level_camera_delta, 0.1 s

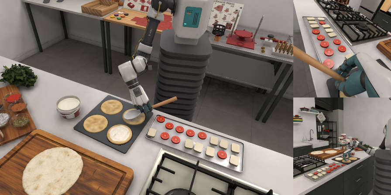R 50 705 753, 33 94 12, 32 1 -95, 11, tips 16 32 124, 25 58 126, 7 58 125, -10 43 56, -22 42 51. Base. Camera 758, 4 64 77, 100 -6 0

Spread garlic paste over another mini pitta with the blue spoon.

R524500487500500500489t502524491i497486495m498491496r500500500l501499500 B500500500
